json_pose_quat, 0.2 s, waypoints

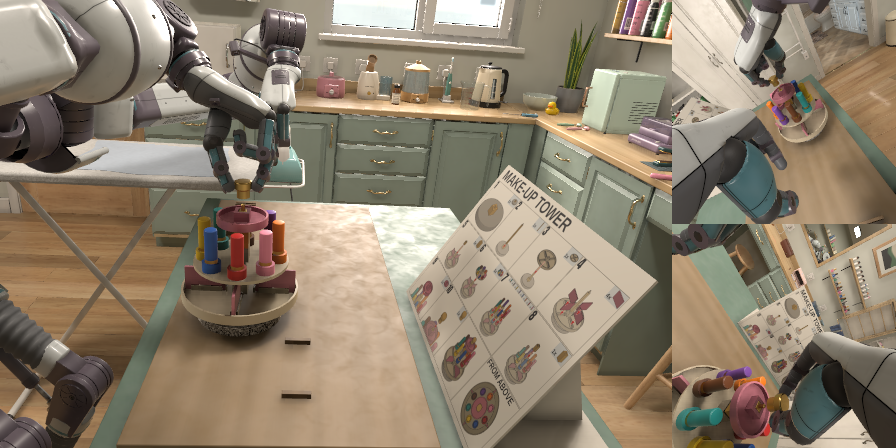R 615 -37 1087, 22 -45 -86, 94 35 6, 11, tips 23 35 153, 24 78 155, 9 55 81. L 567 227 1060, 0 1 -100, -39 92 1, 19, tips 21 -30 153, 22 -85 155, 9 -55 93. Camera 907 -739 1343, -19 90 -39, 97 23 7
{"right": {"position": [0.615, -0.037, 1.087], "rotation": [0.230, 0.558, 0.788, -0.125], "gripper": 0.011, "thumb": [0.023, 0.035, 0.153], "index": [0.024, 0.078, 0.155], "middle": [0.009, 0.055, 0.081]}, "left": {"position": [0.567, 0.227, 1.060], "rotation": [0.001, 0.201, -0.980, -0.003], "gripper": 0.019, "thumb": [0.021, -0.030, 0.153], "index": [0.022, -0.085, 0.155], "middle": [0.009, -0.055, 0.093]}}

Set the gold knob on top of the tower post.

{"right": {"position": [0.615, -0.038, 1.081], "gripper": 0.000, "thumb": [0.023, 0.040, 0.152], "index": [0.025, 0.072, 0.153]}, "left": {"gripper": 0.020, "thumb": [0.021, -0.031, 0.153], "index": [0.022, -0.086, 0.155]}}
